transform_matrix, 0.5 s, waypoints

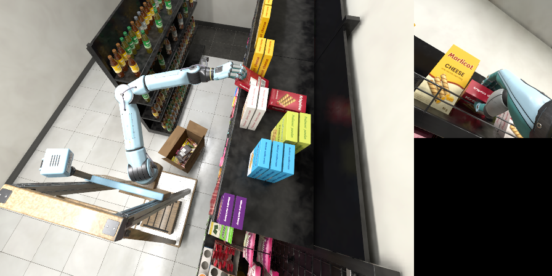R 703 -509 1680, 15 -89 -44, 0 -44 90, 31, tips 16 24 124, 21 70 126, 4 71 126, -12 71 121, -27 71 109. Camera 46 -499 2352, 38 10 -92, 24 -97 -1
matrix: 0.989 0.003 0.146 0.703 0.132 -0.442 -0.887 -0.509 0.062 0.897 -0.438 1.680; gripper: 0.031; thumb: 0.016 0.024 0.124; index: 0.021 0.070 0.126; middle: 0.004 0.071 0.126; ring: -0.012 0.071 0.121; little: -0.027 0.071 0.109

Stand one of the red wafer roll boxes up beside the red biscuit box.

matrix: 0.993 -0.002 0.117 0.688 0.103 -0.465 -0.879 -0.503 0.056 0.885 -0.462 1.746; gripper: 0.016; thumb: 0.016 0.039 0.120; index: 0.021 0.061 0.123; middle: 0.004 0.065 0.124; ring: -0.012 0.070 0.121; little: -0.027 0.069 0.109
